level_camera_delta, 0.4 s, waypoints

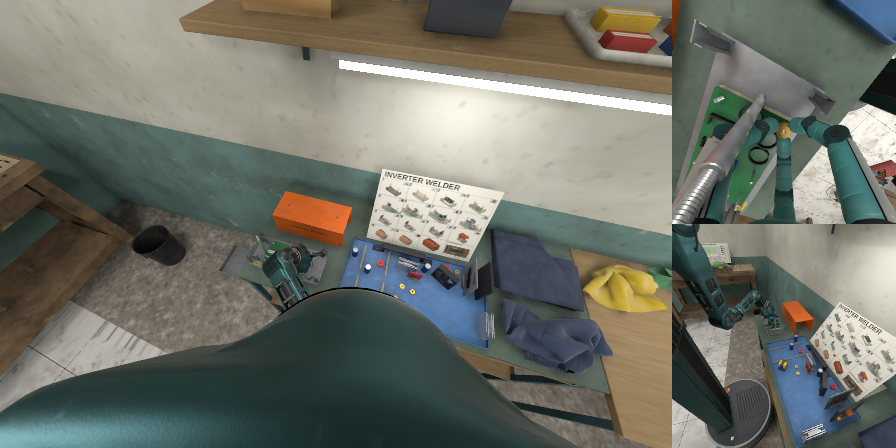R -122 813 304, 7 100 0, -32 2 -95, 16, tips 0 -17 152, 14 8 153, -14 8 152. Base. Camera 852, 0 84 54, 100 0 0

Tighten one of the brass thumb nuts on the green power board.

R500500500500480500499t500500499i499500500m500500500 B500500500
